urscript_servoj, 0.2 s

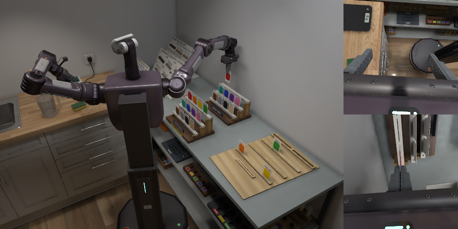R joints -51 144 -20 47 -15 76 103, 527 -628 260, -3 5 -100, -39 92 5, 0. L joints 43 131 -35 117 -54 66 50, 334 380 359, 22 -60 -77, -94 -35 0, 110. Torso joints 777. Base. Camera -1267 -130 1162, 82 -4 -57, -8 -100 -5
servoj([-0.8878, 2.5197, -0.3450, 0.8290, -0.2559, 1.3236, 1.8030]) # right
rq_move(255) # right
servoj([0.7456, 2.2851, -0.6148, 2.0507, -0.9399, 1.1489, 0.8656]) # left
rq_move(0) # left
set_torso([0.777])
set_base([0.000, 0.000, 0.0000])

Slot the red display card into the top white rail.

servoj([-0.9406, 2.5051, -0.3014, 0.8117, -0.2517, 1.2905, 1.8150]) # right
servoj([0.7486, 2.2873, -0.6171, 2.0522, -0.9401, 1.1504, 0.8642]) # left
